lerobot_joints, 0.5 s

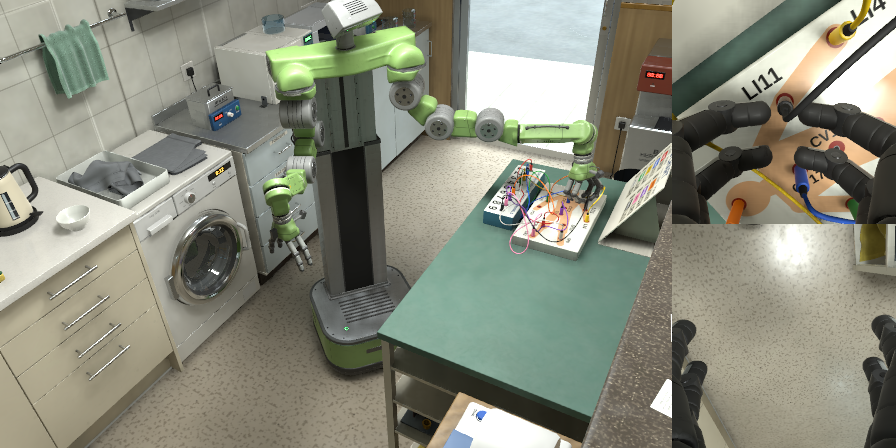R joints 26 -37 95 56 113 157 58, 397 -342 905, -2 3 -100, 87 48 0, 126, tips 18 -74 147, 18 74 147, -18 74 147, -18 -74 147. L joints 58 45 32 16 42 -104 70, 449 714 869, 21 3 -98, 11 -99 -1, 17, tips 18 16 131, 18 -17 131, -18 -16 131, -18 16 130. Torso joints 668. Base. Camera 1962 -518 2111, -80 17 -57, 27 96 -9
{"right_j1.pos": 25.7, "right_j2.pos": -36.8, "right_j3.pos": 95.4, "right_j4.pos": 55.8, "right_j5.pos": 113.4, "right_j6.pos": 157.1, "right_j7.pos": 58.0, "right_grip.pos": 100, "right_thumb_x.pos": 18.4, "right_thumb_y.pos": -73.9, "right_thumb_z.pos": 146.7, "right_index_x.pos": 18.4, "right_index_y.pos": 73.7, "right_index_z.pos": 146.7, "right_middle_x.pos": -18.4, "right_middle_y.pos": 73.7, "right_middle_z.pos": 146.7, "right_ring_x.pos": -18.4, "right_ring_y.pos": -73.7, "right_ring_z.pos": 146.7, "left_j1.pos": 58.3, "left_j2.pos": 44.9, "left_j3.pos": 32.5, "left_j4.pos": 16.3, "left_j5.pos": 42.0, "left_j6.pos": -103.5, "left_j7.pos": 70.1, "left_grip.pos": 14, "left_thumb_x.pos": 18.5, "left_thumb_y.pos": 16.5, "left_thumb_z.pos": 130.6, "left_index_x.pos": 18.4, "left_index_y.pos": -16.8, "left_index_z.pos": 130.6, "left_middle_x.pos": -18.4, "left_middle_y.pos": -16.0, "left_middle_z.pos": 130.7, "left_ring_x.pos": -18.4, "left_ring_y.pos": 15.8, "left_ring_z.pos": 130.5, "t1.pos": 668.5, "forward.pos": 0.0, "left.pos": 0.0, "turn_left.pos": 0.0}

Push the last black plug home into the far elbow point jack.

{"right_j1.pos": 25.7, "right_j2.pos": -36.8, "right_j3.pos": 95.4, "right_j4.pos": 55.8, "right_j5.pos": 113.4, "right_j6.pos": 157.1, "right_j7.pos": 58.0, "right_grip.pos": 100, "right_thumb_x.pos": 18.4, "right_thumb_y.pos": -73.8, "right_thumb_z.pos": 146.7, "right_index_x.pos": 18.4, "right_index_y.pos": 73.6, "right_index_z.pos": 146.7, "right_middle_x.pos": -18.4, "right_middle_y.pos": 73.6, "right_middle_z.pos": 146.7, "right_ring_x.pos": -18.4, "right_ring_y.pos": -73.6, "right_ring_z.pos": 146.7, "left_j1.pos": 58.2, "left_j2.pos": 45.1, "left_j3.pos": 32.1, "left_j4.pos": 16.2, "left_j5.pos": 41.8, "left_j6.pos": -103.4, "left_j7.pos": 70.2, "left_grip.pos": 3, "left_thumb_x.pos": 18.5, "left_thumb_y.pos": 10.6, "left_thumb_z.pos": 130.6, "left_index_x.pos": 18.4, "left_index_y.pos": -9.9, "left_index_z.pos": 129.7, "left_middle_x.pos": -18.4, "left_middle_y.pos": -9.3, "left_middle_z.pos": 129.8, "left_ring_x.pos": -18.4, "left_ring_y.pos": 9.0, "left_ring_z.pos": 129.5, "t1.pos": 668.6, "forward.pos": -0.1, "left.pos": 0.1, "turn_left.pos": 0.0}
